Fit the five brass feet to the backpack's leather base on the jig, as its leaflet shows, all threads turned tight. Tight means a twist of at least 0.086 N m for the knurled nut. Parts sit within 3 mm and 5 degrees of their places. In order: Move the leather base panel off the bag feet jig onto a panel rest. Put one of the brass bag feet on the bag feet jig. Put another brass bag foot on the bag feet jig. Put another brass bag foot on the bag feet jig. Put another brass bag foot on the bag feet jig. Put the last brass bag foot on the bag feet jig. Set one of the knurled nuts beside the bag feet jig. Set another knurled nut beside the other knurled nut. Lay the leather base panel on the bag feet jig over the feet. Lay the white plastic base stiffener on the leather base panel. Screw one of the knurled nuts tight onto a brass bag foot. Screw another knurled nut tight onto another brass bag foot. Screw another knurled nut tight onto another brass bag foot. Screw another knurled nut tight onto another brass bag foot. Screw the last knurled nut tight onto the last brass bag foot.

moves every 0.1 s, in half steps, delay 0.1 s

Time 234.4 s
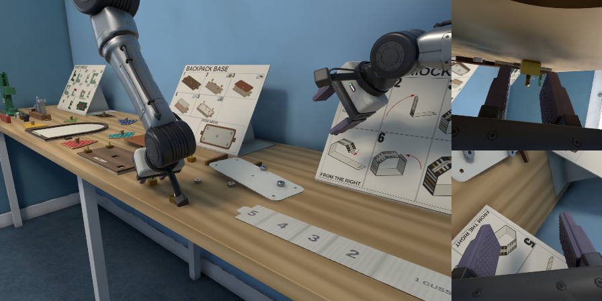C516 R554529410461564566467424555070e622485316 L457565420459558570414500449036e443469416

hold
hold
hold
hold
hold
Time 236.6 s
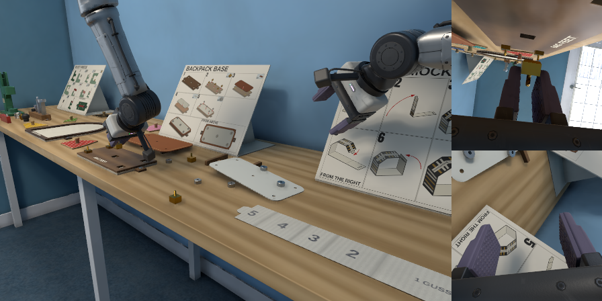C516 R554529410461564566467424555070e622485316 L422555463441558557431500428017e432448428

L479510525
hold
hold
hold
hold
L500518500
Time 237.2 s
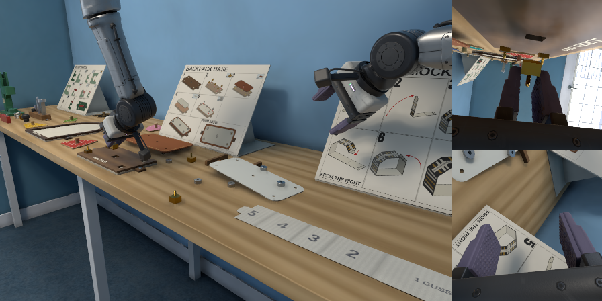C516 R554529410461564566467424555070e622485316 L418556467440558555432500426017e434450429

L500532500500502500500
L503528500
L500518500
L498512501
L500512500
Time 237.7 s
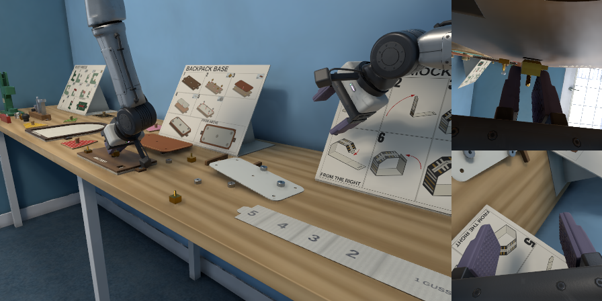C516 R554529410461564566467424555070e622485316 L418562468440558556432500427017e437455429

hold
L500502500
L500500500
hold
L500500500500500500519
hold
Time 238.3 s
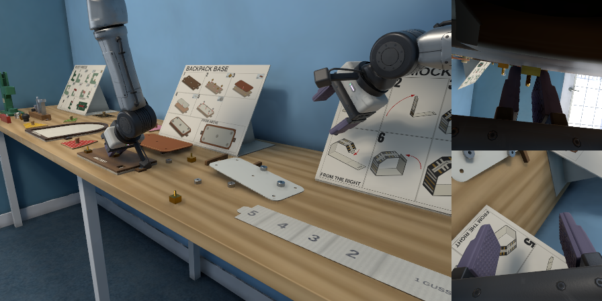C516 R554529410461564566467424555070e622485316 L418564468440558556432500427017e439456429

hold
hold
hold
hold
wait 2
L509472498
